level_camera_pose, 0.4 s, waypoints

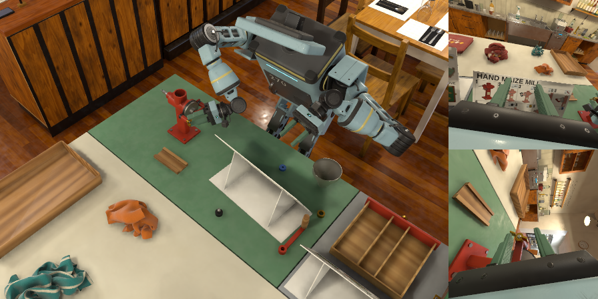R -139 1299 1261, -95 24 -21, -19 -96 -23, 44. L 230 1137 1014, -74 40 -55, -60 -1 80, 49. Base. Camera 1501, 0 76 65, 100 0 0
R465825565405524479481404477044 L557784504426540445440499580049 B500500500

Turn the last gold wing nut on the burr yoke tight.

R463826563405524478481404477044
